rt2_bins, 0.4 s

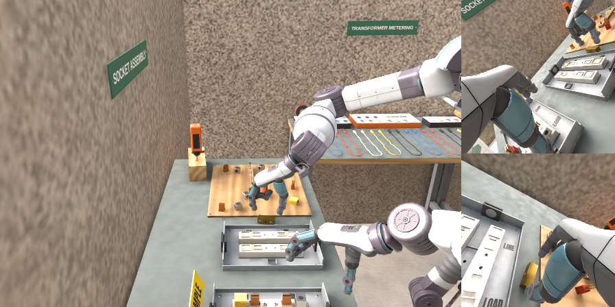R 681 -10 912, 1 -1 -100, 98 -19 2, 41, tips 21 16 154, 21 100 155, 9 55 93. L 557 345 971, 31 -4 -95, -84 45 -30, 119, tips 21 14 152, 30 -130 154, 6 -130 154. Base. Camera 698 1068 1592, 9 -91 -41, -100 -9 -1

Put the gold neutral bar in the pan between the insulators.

0 128 129 106 128 128 128 167 128 128 128 128 128 128 128 128 128 128 128 128 128 128 128 0 128 128 128 128 128 128 128 128 128 128 128 128
